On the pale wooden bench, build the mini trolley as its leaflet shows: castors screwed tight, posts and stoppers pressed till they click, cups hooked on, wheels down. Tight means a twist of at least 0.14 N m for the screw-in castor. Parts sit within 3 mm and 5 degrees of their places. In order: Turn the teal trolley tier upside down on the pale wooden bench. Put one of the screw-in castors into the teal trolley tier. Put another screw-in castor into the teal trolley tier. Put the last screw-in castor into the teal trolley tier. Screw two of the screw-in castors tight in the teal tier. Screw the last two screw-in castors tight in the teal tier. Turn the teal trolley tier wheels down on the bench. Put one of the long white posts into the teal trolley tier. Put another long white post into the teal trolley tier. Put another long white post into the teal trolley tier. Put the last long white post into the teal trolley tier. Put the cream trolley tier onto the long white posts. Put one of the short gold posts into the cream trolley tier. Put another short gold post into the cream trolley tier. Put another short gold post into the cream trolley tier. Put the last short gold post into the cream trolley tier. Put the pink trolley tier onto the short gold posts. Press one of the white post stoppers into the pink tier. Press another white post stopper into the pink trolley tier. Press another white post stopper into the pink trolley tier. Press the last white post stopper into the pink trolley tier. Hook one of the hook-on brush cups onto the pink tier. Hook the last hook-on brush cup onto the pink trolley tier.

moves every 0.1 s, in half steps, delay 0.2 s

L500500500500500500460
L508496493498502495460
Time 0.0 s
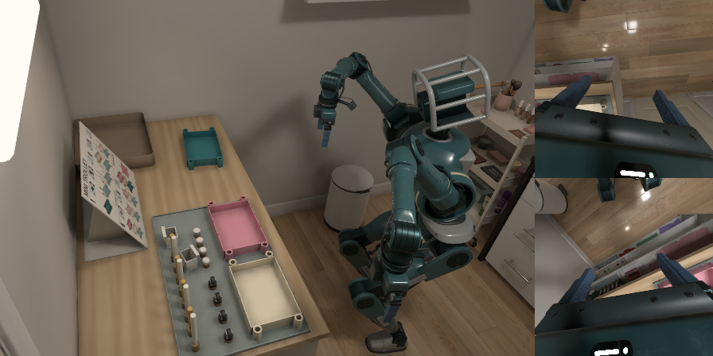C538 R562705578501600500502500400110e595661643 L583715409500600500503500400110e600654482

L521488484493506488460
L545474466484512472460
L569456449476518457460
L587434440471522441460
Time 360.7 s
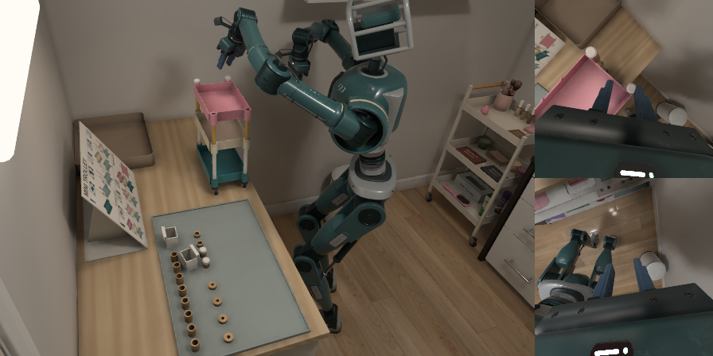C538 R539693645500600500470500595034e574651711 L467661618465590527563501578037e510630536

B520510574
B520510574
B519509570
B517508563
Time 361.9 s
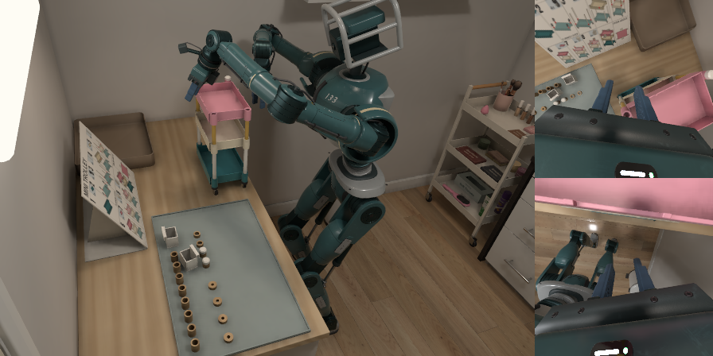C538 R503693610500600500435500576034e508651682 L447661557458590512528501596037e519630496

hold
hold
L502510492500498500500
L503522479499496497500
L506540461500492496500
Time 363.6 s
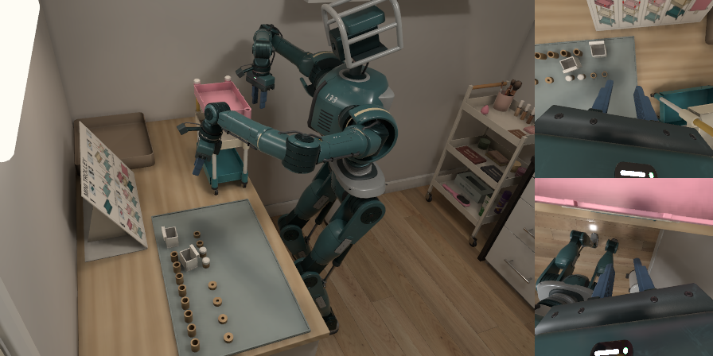C538 R503693609500600500435500576034e508651682 L456706514470596499497500600037e528648467

L516590417500482491500e523536471
L516588417502482492500
L517588419502482492500
L517586424502484492500
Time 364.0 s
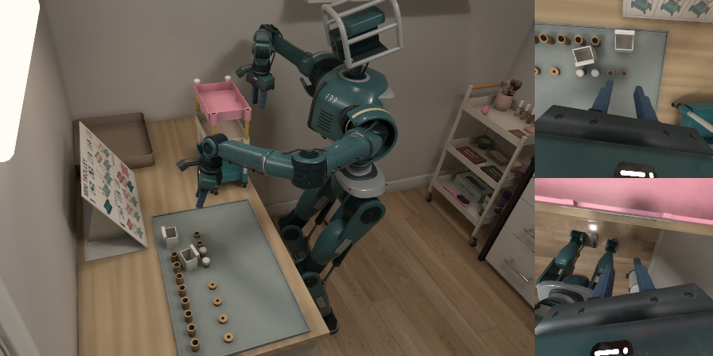C538 R503693609500600500435500576034e508651682 L460725497477597496484500599037e534656460

L514584434501486494500
L509572449500490496500
L507560468500494496500
L503540484501496498500
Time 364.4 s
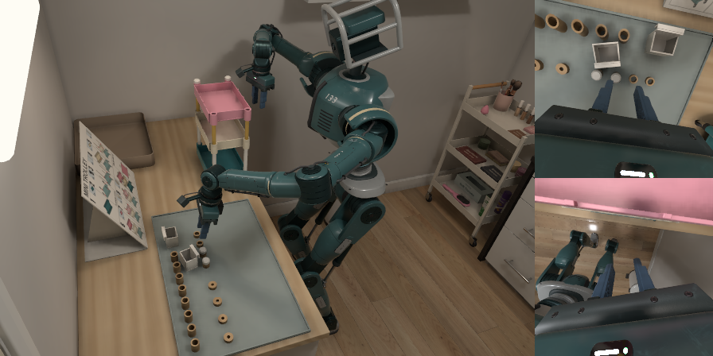C538 R503693609500600500435500576034e508651682 L463742482483598495473500596037e537664456

L501526494
hold
hold
hold
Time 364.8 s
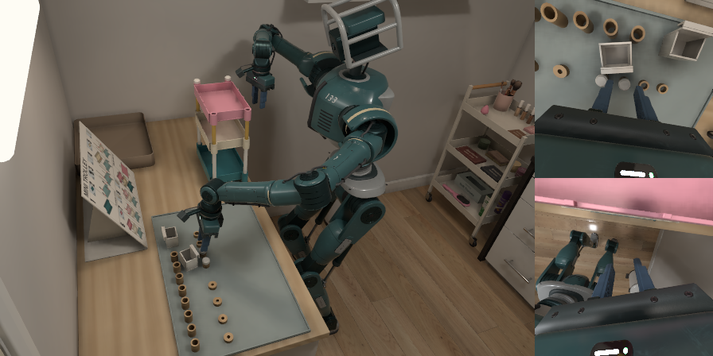C538 R503693609500600500435500576034e508651682 L464750479484599495471500596037e538668456

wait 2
L499506502500500500497
L499514502
L500522504
L498526504
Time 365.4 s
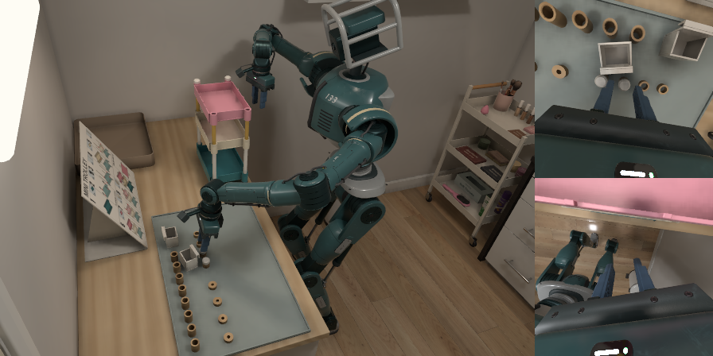C538 R503693609500600500435500576034e508651682 L463751479484599495471500596034e537669456

L499528502
L500524500
L500516500
L500510500
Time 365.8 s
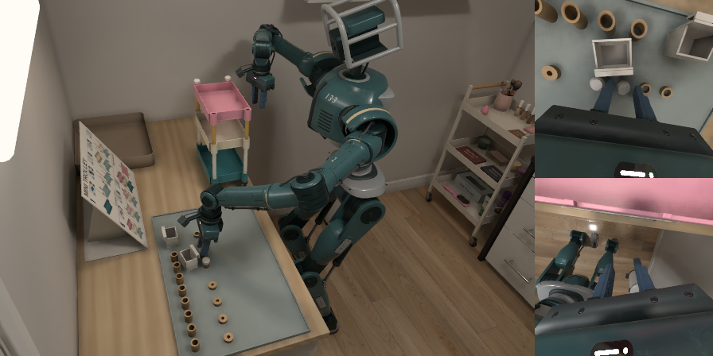C538 R503693609500600500435500576034e508651682 L463756480484599495471500596034e536671457

hold
hold
L500500500500500500466
hold
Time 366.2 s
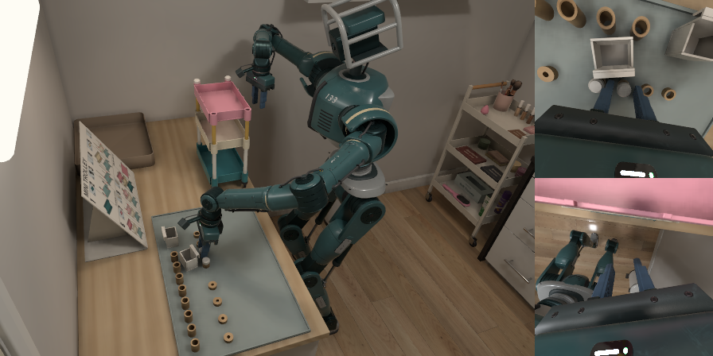C538 R503693609500600500435500576034e508651682 L463758480484599495471500596034e536672457

hold
hold
hold
hold
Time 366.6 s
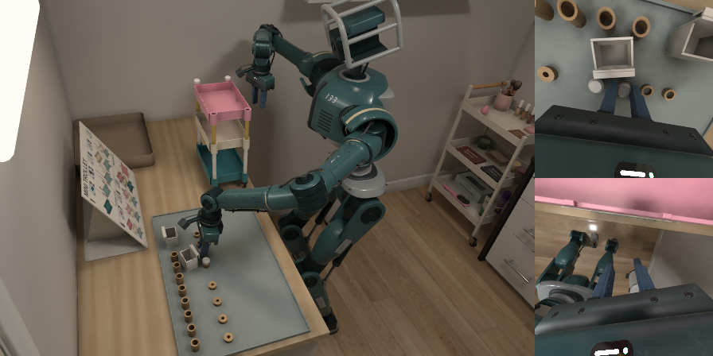C538 R503693609500600500435500576034e508651682 L463758480484599495471500596022e536672457

L500490500
L500480500
L499462502
L500448504
L501432516500504500500e503462495
L503424530498508499500
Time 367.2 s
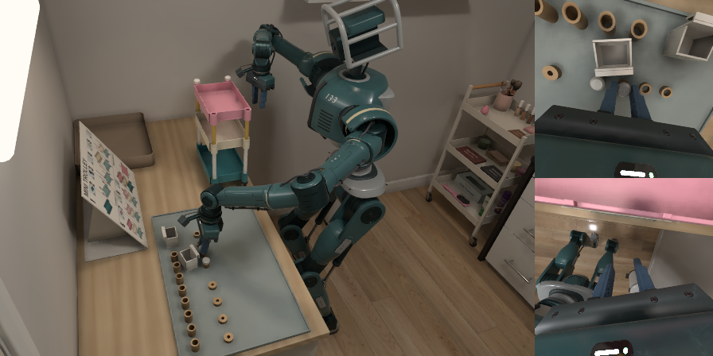C538 R503693609500600500435500576034e508651682 L463754480484599495471500596022e537671457

L503418548498512499500
L502418563500514500500
L504418573501516498500
L504418578501518498500
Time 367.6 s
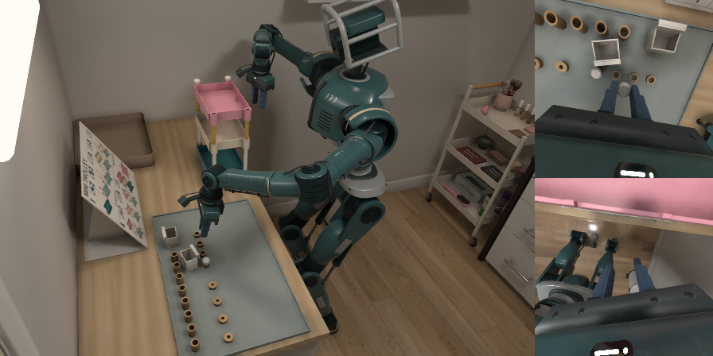C538 R503693609500600500435500576034e508651682 L464739486483598495475501597022e537663456

L504418580500518500500
L505420580500518500500
L505420580500518500500
L505420580501520498500e475456537
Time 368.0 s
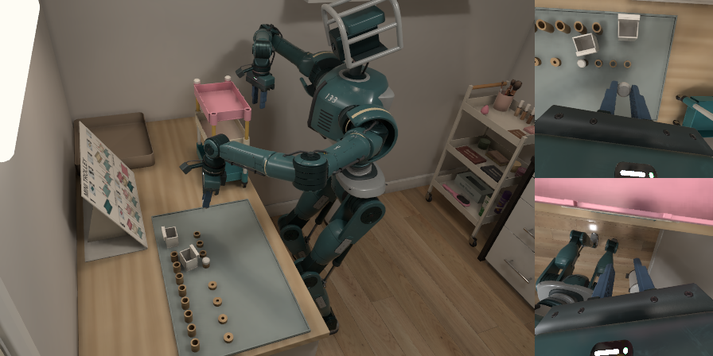C538 R503693609500600500435500576034e508651682 L464721501483599497488501599022e534655459

L504418580501520498500
L504416580500518500500
L504418578500518500500
L506418579500518500500
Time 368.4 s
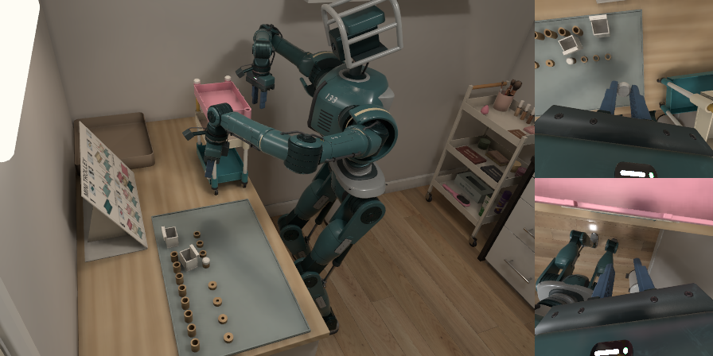C538 R503693609500600500435500576034e508651682 L465705518483599500501501600022e529647467

L505420580500518500500
L505418580502518501500
L505418580502518501500
L504420578500518500500
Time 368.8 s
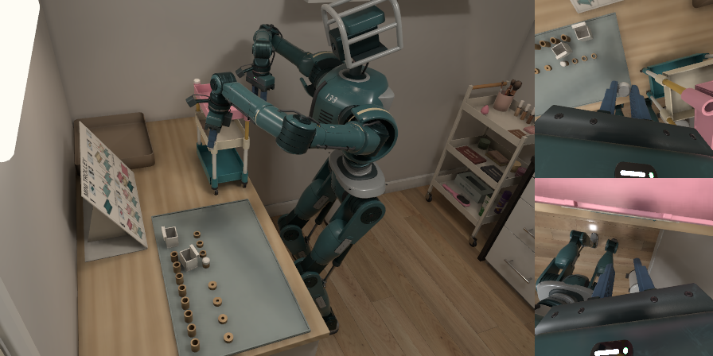C538 R503693609500600500435500576034e508651682 L466687534483599501514501599022e524639477

L504430573500518500500
L503444566500516500500
L502468550500512500500
L501490534500508500500
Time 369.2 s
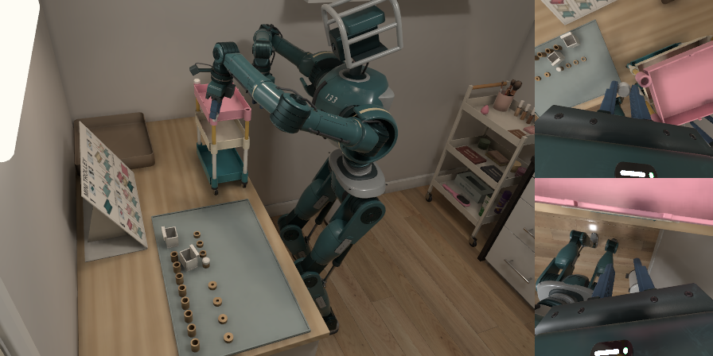C538 R503693609500600500435500576034e508651682 L467671551484599504527501596022e521631490

L501506516
L500514504
L500512500
hold
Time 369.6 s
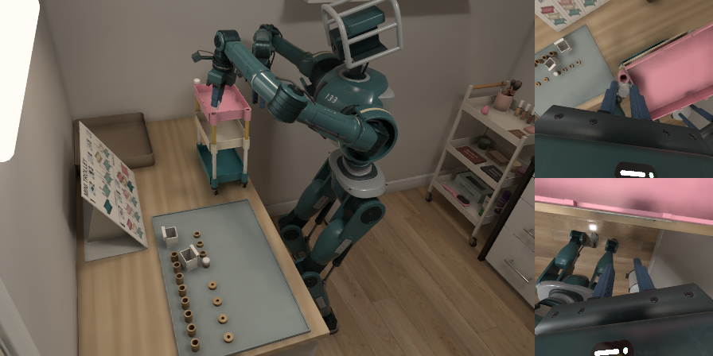C538 R503693609500600500435500576034e508651682 L467667558484599505533501594022e519630497

hold
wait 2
L496504500
L491506500
L490510502503500499500
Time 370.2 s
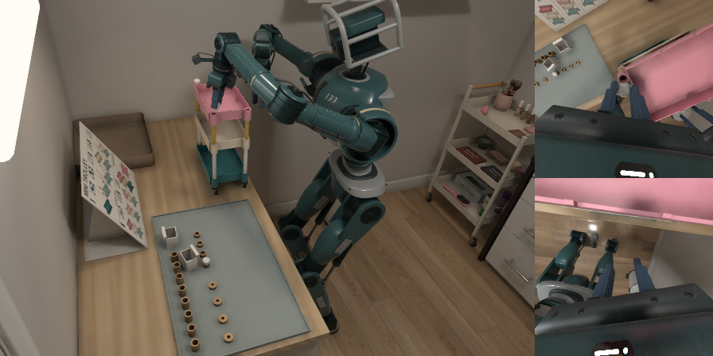C538 R503693609500600500435500576034e508651682 L467669558484599505533501594022e519630496

L490510502
L493508501
L497508501
L500508500
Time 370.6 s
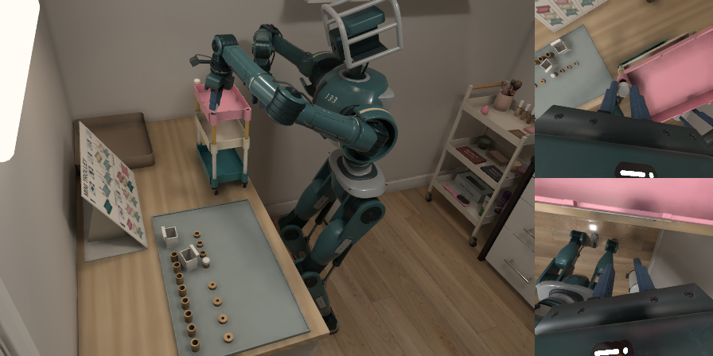C538 R503693609500600500435500576034e508651682 L466671559484599506533499594022e518632497

L500510500
L500512500
L500512500
L500508500
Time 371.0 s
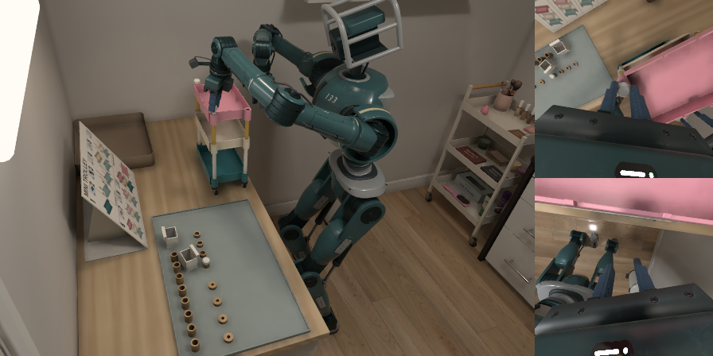C538 R503693609500600500435500576034e508651682 L465672559484599506533499594022e518632496

hold
hold
hold
L500506500
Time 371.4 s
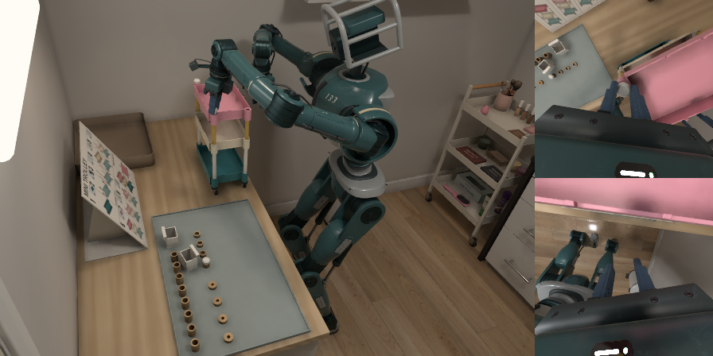C538 R503693609500600500435500576034e508651682 L465674559484599506533499594022e518633496

L500514500
L500518500
L500518500
L500520500498500499500
L500524500
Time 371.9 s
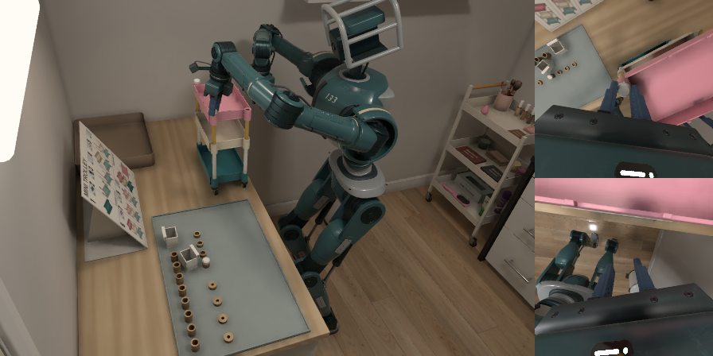C538 R503693609500600500435500576034e508651682 L465676559484599506533499594022e518634496

L500524500
hold
hold
L500512500
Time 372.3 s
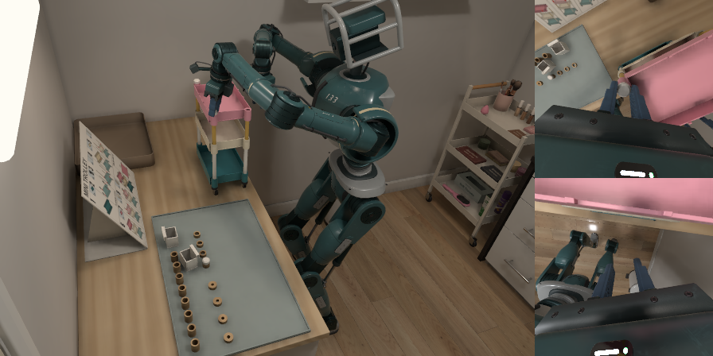C538 R503693609500600500435500576034e508651682 L465676559483598506532500595022e518634495

L500500500499502497512
L500498500
hold
hold
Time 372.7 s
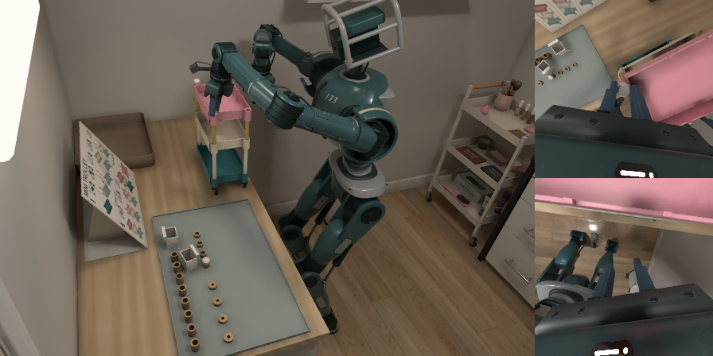C538 R503693609500600500435500576034e508651682 L465676559484598506533500594028e518634495

hold
hold
L500492500
L500480500
L501464498
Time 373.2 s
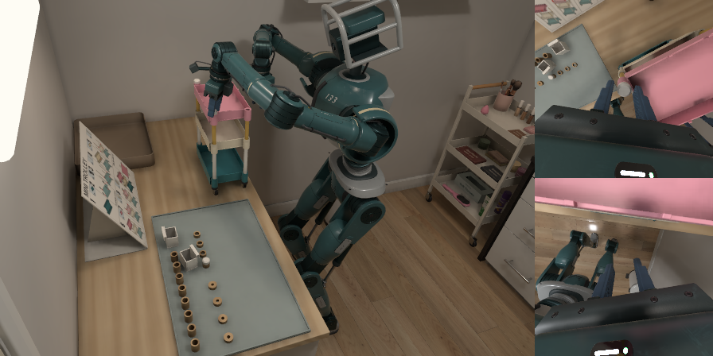C538 R503693609500600500435500576034e508651682 L465676559484599506533500594034e518634496

L500454496500500500503
L500458482
L501474465
L501504438e517498451
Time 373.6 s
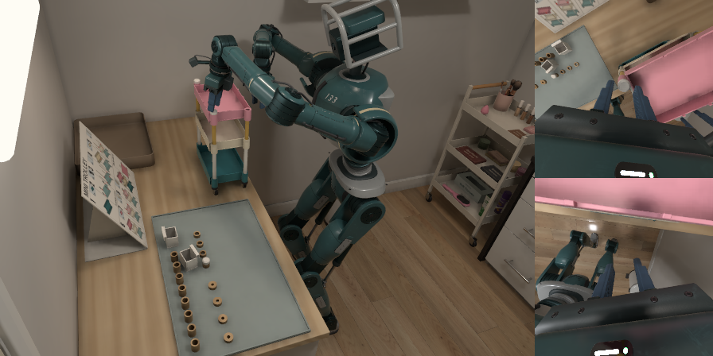C538 R503693609500600500435500576034e508651682 L465669558484599506533500594037e518631497

L500530418
L502552401500498500500
L502564394
L502568392
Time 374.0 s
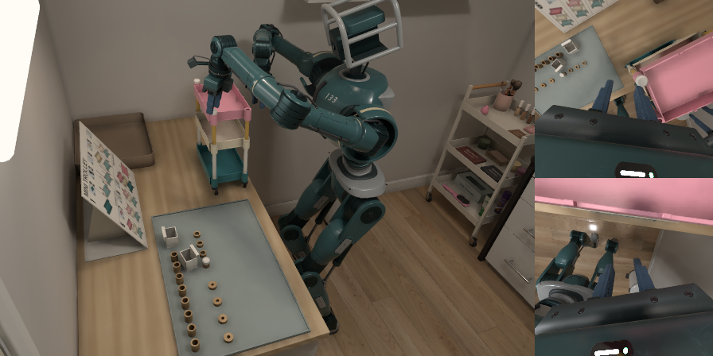C538 R503693609500600500435500576034e508651682 L465669547484599506533500594037e522631488

L501566394
L501570398
L501576402498498499500
L502584410
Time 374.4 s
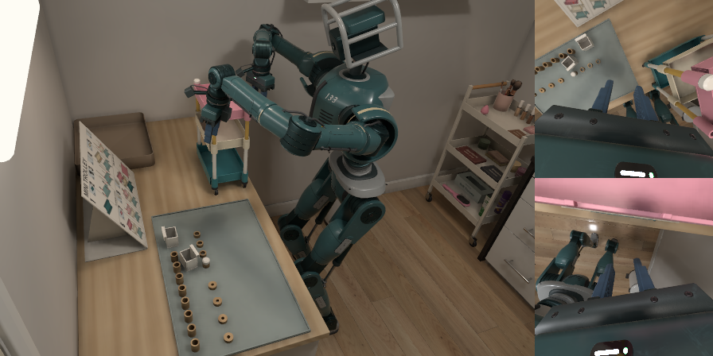C538 R503693609500600500435500576034e508651683 L466682525484599506533500595037e528640470

L502588414
L500592418499500502500
L499596420e533542465
L501596420e529536472
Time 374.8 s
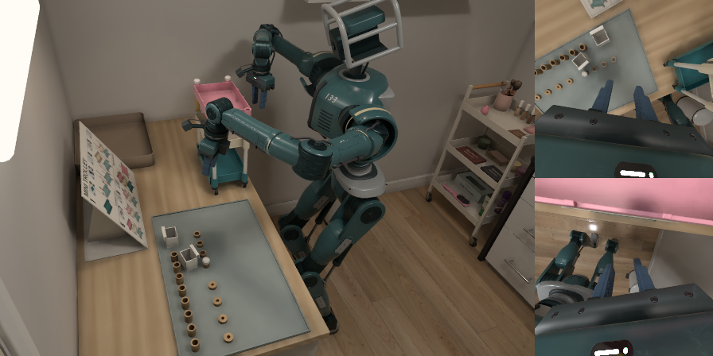C538 R503693609500600500435500576034e508651683 L467699506485599505532500595037e536649459

L501596420500498500500
L501596420
L502596423
L501596425
